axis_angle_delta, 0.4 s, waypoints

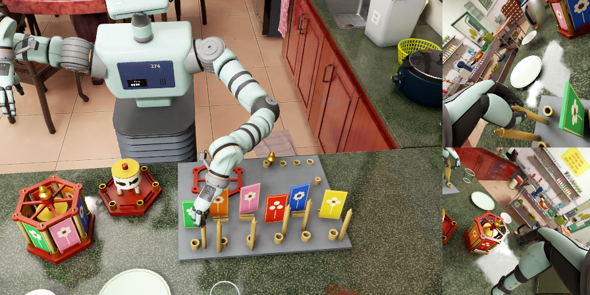R 387 -340 354, 0 0 -100, 100 0 0, 81, tips 13 -10 103, 18 89 104, 3 90 105. L 671 166 141, 0 0 -100, -80 60 0, 6, tips 14 -31 103, 19 -50 103, 4 -50 102. Base. Camera 1349 159 1036, -73 6 -68, 8 100 0

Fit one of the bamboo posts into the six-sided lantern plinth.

right position: 0.0 0.0 0.0
left position: -1.5 -2.1 11.3; rotation: 0.11 0.99 0.02 0.5; gripper: 0.0; thumb: 0.0 -1.0 -0.4; index: -0.1 0.4 -0.1; middle: 0.0 0.5 -0.2
base: 0.0 0.0 0.0
